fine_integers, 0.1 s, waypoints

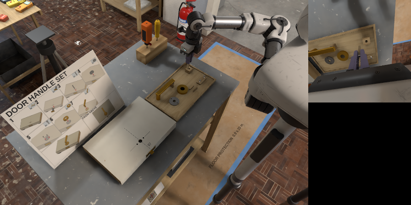R 635 -31 116, 1 0 -100, 16 -99 0, 7. Base. Camera 92 652 926, 45 -38 -81, -64 -77 0
63497,-3056,11600,-31307,-2460,-93,674,0,0,0

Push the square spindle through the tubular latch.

59795,6455,12650,-31303,-2572,-13,3,-8,8,1
